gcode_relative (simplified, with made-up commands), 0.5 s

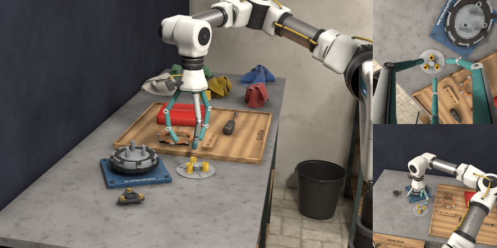R 519 -46 94, 0 0 -100, 47 -89 0, 67, tips 0 -40 199, 35 20 200, -34 20 199. Base. Camera 274 1241 609, 18 -92 -34, -98 -20 2

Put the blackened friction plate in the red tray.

G91 G1 X113.0 Y25.9 Z7.5 A0.0 B0.0 C0.0 S117.7
M100 (thumb) 0.0 -20.1 0.1
M100 (index) 17.0 9.4 0.1
M100 (middle) -17.1 9.3 0.1
